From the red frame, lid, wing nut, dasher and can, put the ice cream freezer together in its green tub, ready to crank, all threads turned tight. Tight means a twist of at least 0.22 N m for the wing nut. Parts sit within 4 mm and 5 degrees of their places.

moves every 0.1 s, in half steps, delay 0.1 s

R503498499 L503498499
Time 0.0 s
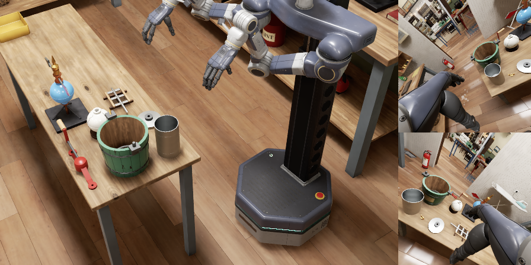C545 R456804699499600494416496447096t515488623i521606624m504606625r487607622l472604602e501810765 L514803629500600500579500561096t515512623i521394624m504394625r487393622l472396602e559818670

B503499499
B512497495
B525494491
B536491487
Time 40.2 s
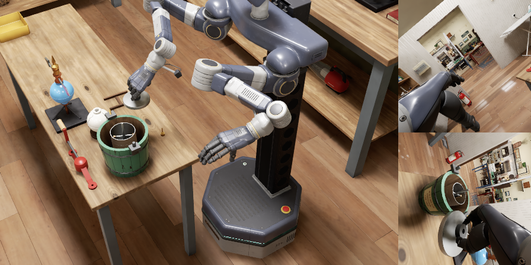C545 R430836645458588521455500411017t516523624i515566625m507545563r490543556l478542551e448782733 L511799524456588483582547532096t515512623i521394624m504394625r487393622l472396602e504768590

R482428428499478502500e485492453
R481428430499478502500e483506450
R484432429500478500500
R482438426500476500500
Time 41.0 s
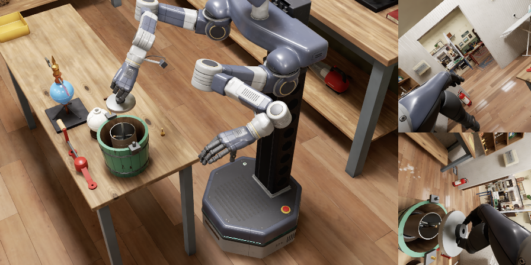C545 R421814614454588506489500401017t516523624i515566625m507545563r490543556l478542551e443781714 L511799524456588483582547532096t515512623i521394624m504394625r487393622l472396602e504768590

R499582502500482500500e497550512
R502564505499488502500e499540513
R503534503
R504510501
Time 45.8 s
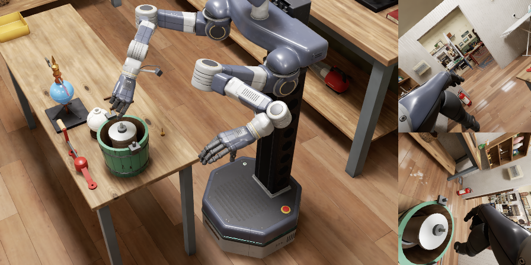C545 R420825611454589498503500400037t515511624i515583625m507544574r490540566l478539560e442790715 L511799524456588483582547532096t515512623i521394624m504394625r487393622l472396602e504768590

R501488503
hold
hold
hold
B500499507
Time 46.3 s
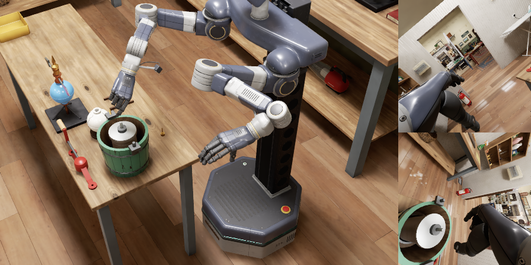C545 R420822611454589498503500400037t515511624i515583625m507544574r490540566l478539560e442788715 L511799524456588483582547532096t515512623i521394624m504394625r487393622l472396602e504768590

B501497518
B502495531
B504493542
B505491552
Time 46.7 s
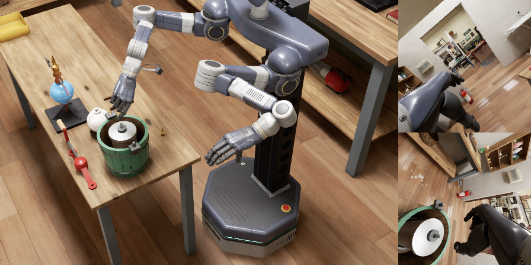C545 R422822605454589496508500400037t515511624i515583625m507544574r490540566l478539560e439788709 L518799523457588481580547536096t515512623i521394624m504394625r487393622l472396602e507768588

B505490561
R502500501 B505489568
B506488573
B506488575
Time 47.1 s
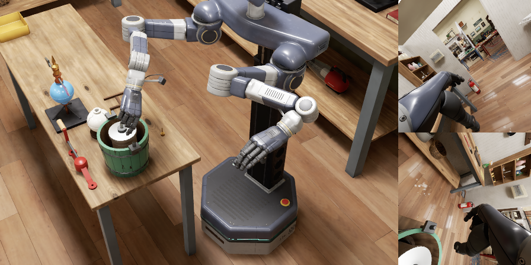C545 R432823584455589488526500403037t515511624i515583625m507544574r490540566l478539560e430788689 L541799520461588474573547550096t515512623i521394624m504394625r487393622l472396602e519768582

B506488575
B506488573
B506489570
B505490564
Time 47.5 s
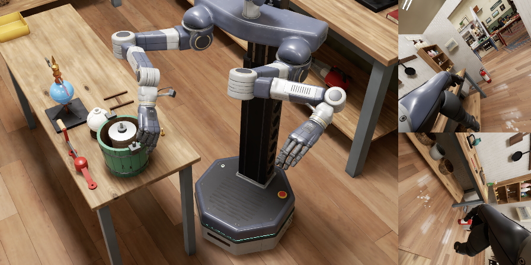C545 R450823559459589478548500412037t515511624i515583625m507544574r490540566l478539560e424788662 L571799522468588465559547565096t515512623i521394624m504394625r487393622l472396602e535768578

B504491556
B504492546
B503494535
B502496523
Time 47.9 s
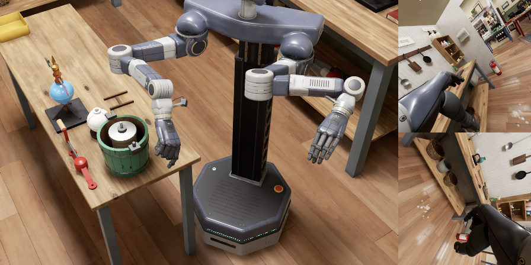C545 R467822544464589471562500422037t515511624i515583625m507544574r490540566l478539560e423788640 L592799529474588460547547575096t515512623i521394624m504394625r487393622l472396602e547768577

B500499510
hold
hold
R502498503
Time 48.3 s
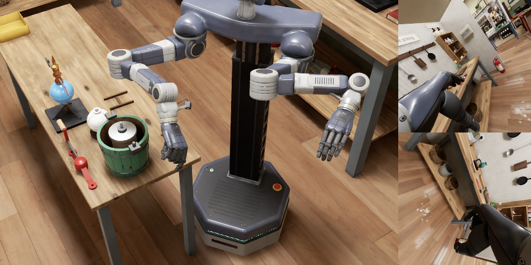C545 R472823541465589470565500424037t515511624i515583625m507544574r490540566l478539560e424788635 L597799531476588459544547577096t515512623i521394624m504394625r487393622l472396602e551768578

Re502490499
hold
hold
hold
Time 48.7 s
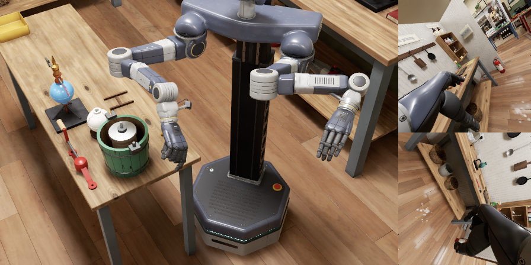C545 R472823541465589470565500424037t515511624i515583625m507544574r490540566l478539560e424787636 L597799531476588459544547577096t515512623i521394624m504394625r487393622l472396602e551768578

E494501
E473507
E443516
E414524
E401527
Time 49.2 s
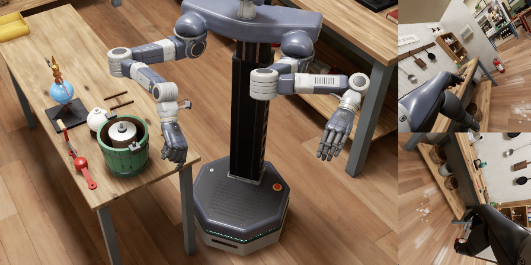C545 R472822541465589470565500424037t515511624i515583625m507544574r490540566l478539560e424787636 L597799531476588459544547577096t515512623i521394624m504394625r487393622l472396602e551768578

E408525
E435517
hold
hold
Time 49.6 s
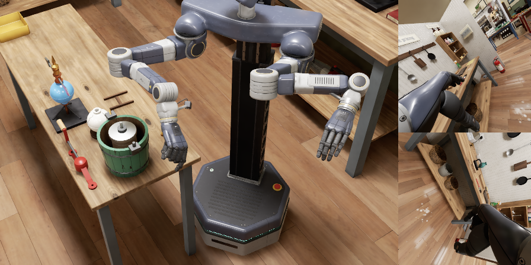C545 R472822541465589470565500424037t515511624i515583625m507544574r490540566l478539560e424787636 L597799531476588459544547577096t515512623i521394624m504394625r487393622l472396602e551768578

hold
hold
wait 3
Rt500499500i500502500m500500502
Rt500493501i501508501m499501516r500499506l501499502
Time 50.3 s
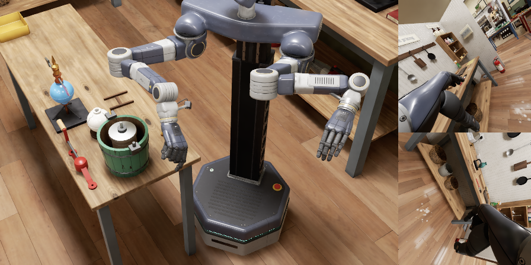C545 R472822541465589470565500424037t515511624i515583625m507544574r490540566l478539560e424787636 L597799531476588459544547577096t515512623i521394624m504394625r487393622l472396602e551768578

Rt500485501i503513501m498516537r499505532l502496516
Rt500480499i505519499m497547546r495534553l498514541
Rt500484498i505512499m499558533r497558546l493549544
Ri503509498m500539513r499556523l492563525
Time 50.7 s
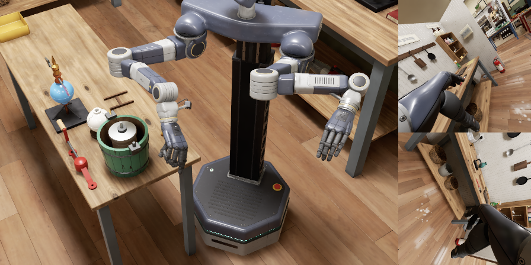C545 R472823541465589470565500424078t515493625i519601626m504572620r488556612l479542592e424787636 L597799531476588459544547577096t515512623i521394624m504394625r487393622l472396602e551768578

Rm500521501r501531504l494547503
Rm500509499r501514498l500521494
Rr500508498l500508496
Rt500504501i500499501m500499500r500502499l501499500
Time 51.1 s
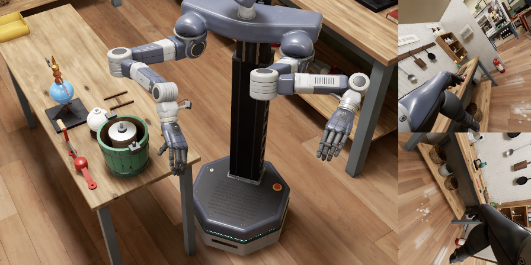C545 R472822541465589470565500424096t515488623i521606624m504605625r488602622l472600605e424787636 L597799531476588459544547577096t515512623i521394624m504394625r487393622l472396602e551768578

R479504516500508496500t500514501i500490501m500489500r500491500l500492504
R450512534501518491500t500516501i500487501m500488500r500488500l500488504
R428518548500526488500t500513500i500487500m500488500r500489500l500489503e467516564
R414520556499530486500t500511500i500488500m500488500r500489500l500493501e464520578
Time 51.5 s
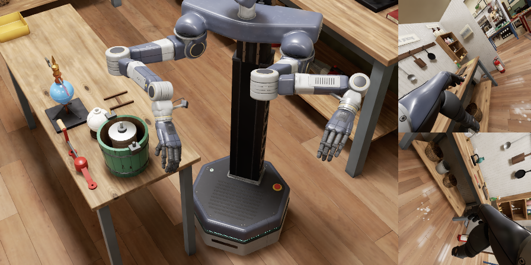C545 R465824546466590473558497419077t515502624i521594625m504595625r488595622l473589609e421789640 L598799530476588459544547577096t515512623i521394624m504394625r487393622l472396602e551768578

R410522559498532483500i500489500m500488500r500489500e467530585
R412522560498532483500i500494500m500495500r500495500e476530585
R412526560498534483500i500499500m500501500r500496500e483536585
R410520559497534485500t500508500i500497500m500499500e489534586
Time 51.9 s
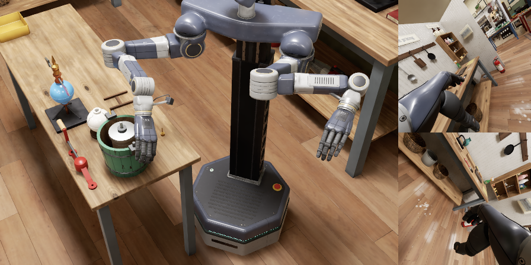C545 R445830559472594479536490407057t515511625i521583625m504584625r488584622l473584609e414794659 L597799531476588459544547577096t515512623i521394624m504394625r487393622l472396602e551768578

R410522559497532485500t499500500i500499500m500499500e497530581
R410522559497532485500t500508499i500494500m500496500e501526582
R412524560499534486500t500497500i500501500m500498500e506526569
R413522558500534484500i500501500e510524563
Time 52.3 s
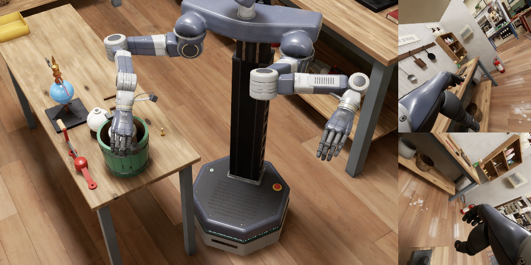C545 R425835572479596483510485402050t515516624i521579625m504582625r488582622l473584609e413801679 L597799531476588459544547577096t515512623i521394624m504394625r487393622l472396602e551768578

R414522556501534482500e512520555
R414522556501534482500e513518549
R414520556502532480500e513516542
R415520555502532480500e511514532
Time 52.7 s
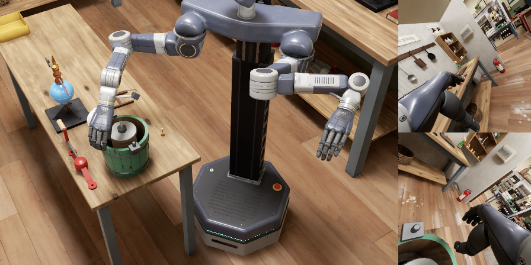C545 R407840585489599488482486403054t515512625i521581625m504582625r488582622l473584609e416806692 L597799531476588459544547577096t515512623i521394624m504394625r487393622l472396602e551768578

R418520554502532480500e510510527
R420520555502532480500e509510521
R421522553500532479500e509514517
R424524551498532480500e507514511
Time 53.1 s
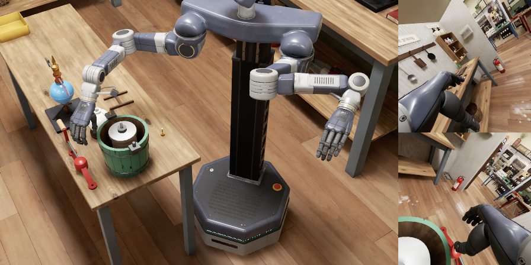C545 R389845597503599490457492410054t515512625i521581625m504582625r488582622l473584609e419809699 L597799531476588459544547577096t515512623i521394624m504394625r487393622l472396602e551768578

R428530548498532480500e507512508
R433536547495532481500
R444544541494532483500
R452554535491532483500
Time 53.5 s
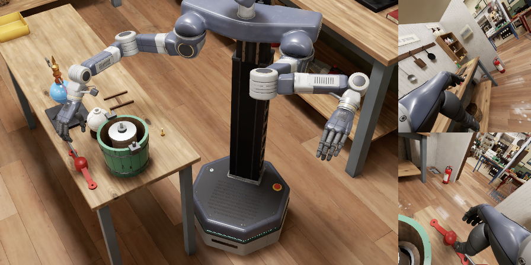C545 R373853607515598485436498423054t515512625i521581625m504582625r488582622l473584609e421813702 L597799531476588459544547577096t515512623i521394624m504394625r487393622l472396602e550768578

R470570524489532487500e516540505
R488586514488534489500e523548509
R498586508489528491500e524550502
R501574503491520495500e522544499
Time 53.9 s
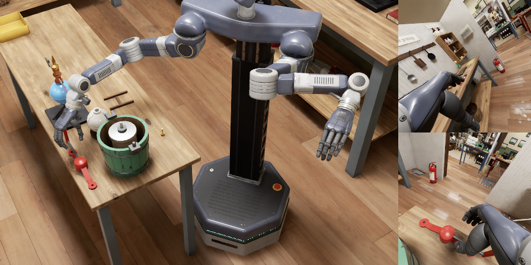C545 R367870611521594472419500441054t515512625i521581625m504582625r488582622l473584609e425822703 L597799531476588459544547577096t515512623i521394624m504394625r487393622l472396602e551768578

R502546501497512498500
R503516502
hold
R503496502499500502500
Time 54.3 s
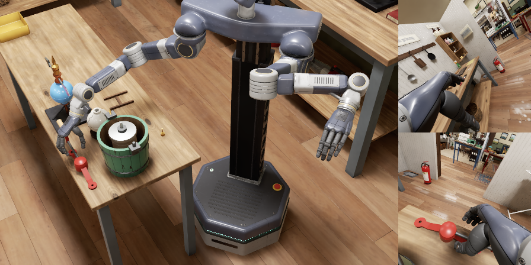C545 R367878611520593468415500447054t515512625i521581625m504582625r488582622l473584609e428828703 L597799531476588459544547577096t515512623i521394624m504394625r487393622l472396602e551768578

R502498501
hold
hold
hold
hold
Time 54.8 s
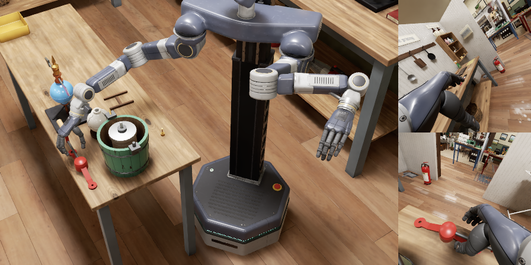C545 R367878611520593468415500447054t515512625i521581625m504582625r488582622l473584609e428829703 L597799531476588459544547577096t515512623i521394624m504394625r487393622l472396602e550768578

R503496502
R504496500
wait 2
R502524501t500502500i500498500m500498500r500498500l500499500
R502548501t500505500i500495500m500495500r500495500l500491500
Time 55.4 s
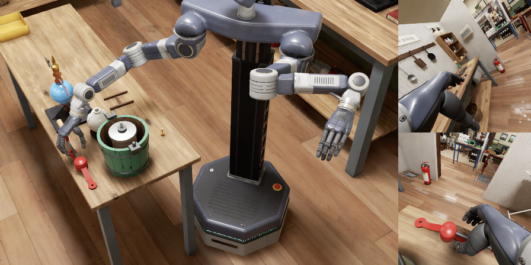C545 R368878610520593468415500447054t515512625i521581625m504582625r488582622l473584609e428829703 L597799531476588459544547577096t515512623i521394624m504394625r487393622l472396602e550768578

R504556500m500495500r500495500l500491500
R502550501t500505500i500495500m500495500r500495500l500496500
R502538501t500504500i500495500m500495500r500495500l500498500
R502524501t500504500m500496500e500504493
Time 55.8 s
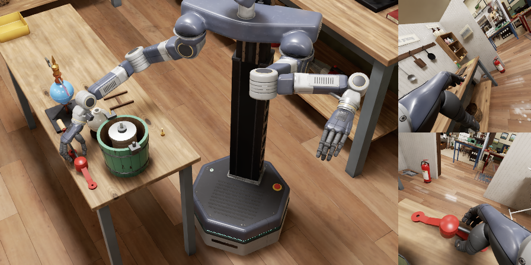C545 R368889610520593468415500447044t515517625i521576625m504576625r488577622l473576609e430834701 L597799531476588459544547577096t515512623i521394624m504394625r487393622l472396602e550768578

R503510502t500505499m500499500
Rt501516497i500492499m500496499
R502498501t500504500i500498500m500499500
Rt499497501i500501500
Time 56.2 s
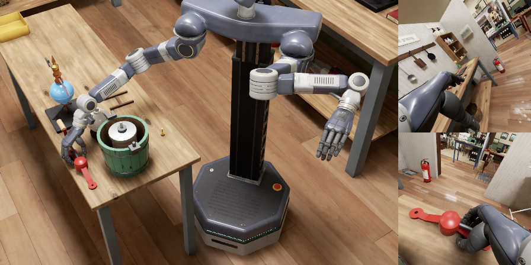C545 R368893611520593468415500447027t516528623i521569625m504572625r488573622l473575609e430835700 L597799531476588459544547577096t515512623i521394624m504394625r487393622l472396602e550768578

Rt500503501i500492500m500492500r500493500l500508500
Rt503525496i500484496m500486496r500492500
Rt504527494i500483495m500484493
Rt504529491i500483494m500484492
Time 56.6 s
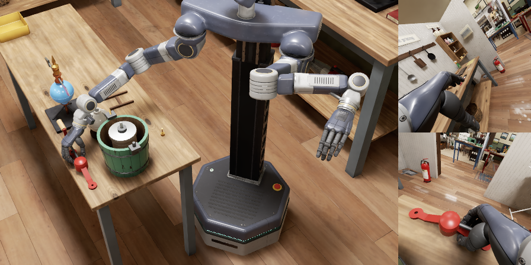C545 R368893610520593468415500447017t516532625i521563625m504564624r488567622l473582610e430835700 L597799531476588459544547577096t515512623i521394624m504394625r487393622l472396602e550768578

Rt505535485i500483494m501485492
Rt505536485m501485492
Rm501485492
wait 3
R503496499 L503498502
R502488501e499492497 L503492502e500492500
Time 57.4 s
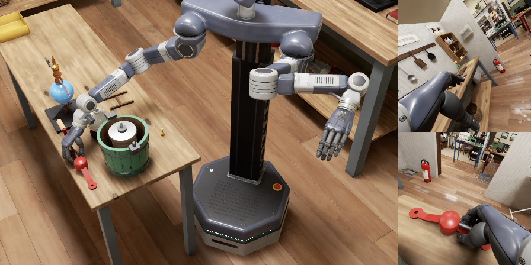C545 R368893611520593468415500447016t517533625i523563625m504564623r488566622l473583609e430835700 L597799531476588459544547577096t515512623i521394624m504394625r487393622l472396602e550768578

R503478502e499480497 L503480502e500482500
R502464501e498470499 L503470502e498472499
R502454501e498462499 L505464503e499464502
R501442503e497456501 L506456501e499458502
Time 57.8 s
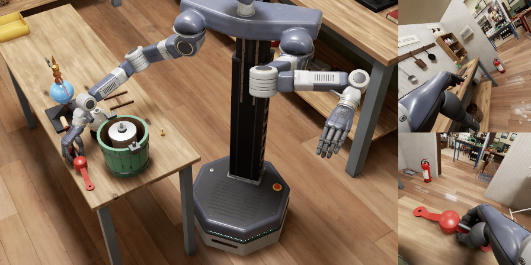C545 R368890610520593468415500447015t518532626i523563625m504563623r488565622l473583609e430831700 L597795531476588459544547577096t515512623i521394624m504394625r487393622l472396602e551764578

R502438504e496452502 L506450501e499458502
R502442504e497454501 L503454502e497460501
R503448502e497456498 L503456502e497458501
R502450501e498458496 L503458502e497460501
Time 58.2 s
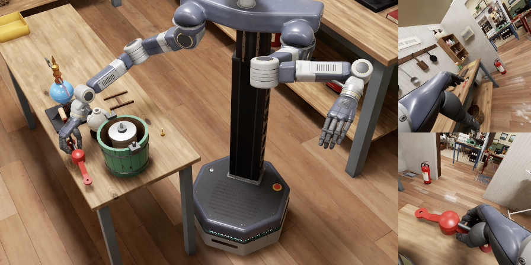C545 R368879611520593468415500448015t518532626i523563625m503562622r488565622l473583609e430821701 L597785531476588459544547577096t515512623i521394624m504394625r487393622l472396602e551755578

R502454501e498458496 L503462502e497462501
R502454501e498458496 L503462502e497462501
R503452502e498458496 L505458503e499460502
R503452502e499458497 L505460503e500460500
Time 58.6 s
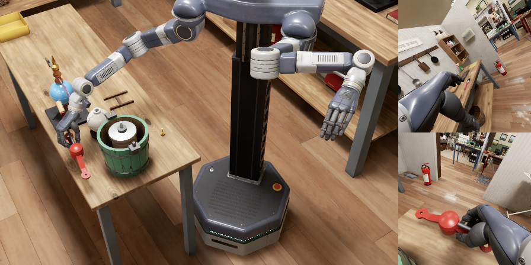C545 R367870610520593468415500447015t518532626i523563625m503562622r488565622l473583609e430812701 L597776531476588459544547577096t515512623i521394624m504394625r487393622l472396602e551746578

R503452502e499456497 L506460501e498460499
R503450502e498454496 L506458501e497458501
R503450502e497454498 L503456502e497456501
R503450502e497456498 L503456502e497458501
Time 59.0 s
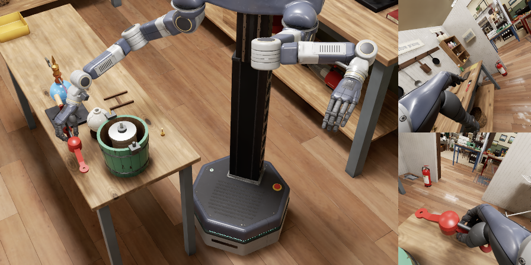C545 R368860610520593468415500447015t518532626i523563625m503562622r488565622l473583609e430803701 L597766531476588459544547577096t515512623i521394624m504394625r487393622l472396602e551736578

R502450504e497458498 L505456503e497460501
R503450502e497458498 L505458503e499460502
R503452502e498458496 L505460503e497460501
R503452502e498458496 L504460500e497460501
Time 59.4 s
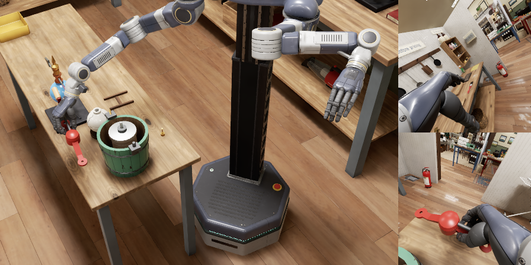C545 R368851610520593468415500447015t518532626i523563625m503562622r488565622l473583609e430794701 L597757531476588459544547577096t515512623i521394624m504394625r487393622l472396602e551727578

R502452501e498458496 L504460500e497460501
R503454502e498458496 L503462502e497462501
R503452502e498456496 L505458503e497460501
R502452504e498456496 L505458503e497460501
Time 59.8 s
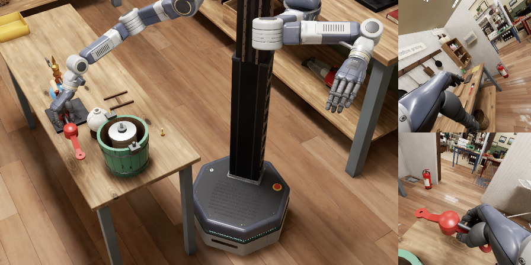C545 R367842610520593468415500447015t518532626i523563625m503562622r488565622l473583609e430785701 L597748531476588459544547577096t515512623i521394624m504394625r487393622l472396602e551718578

R503458502e499458495 L505464503e498462499
R503468502e499466495 L505476503e498468499
R503478502e499480495 L506486501e497480501
hold
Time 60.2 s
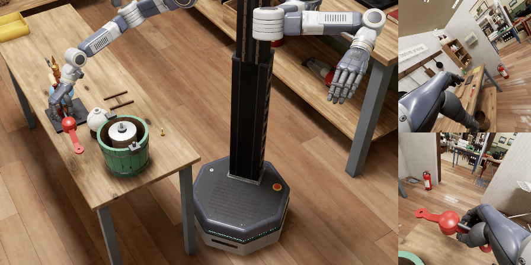C545 R367834610520593468415500447015t518532626i523563625m503562622r488565622l473583609e430776700 L597740531476588459544547576096t515512623i521394624m504394625r487393622l472396602e551709578

hold
hold
hold
hold
R523472504500488500500 L505498503
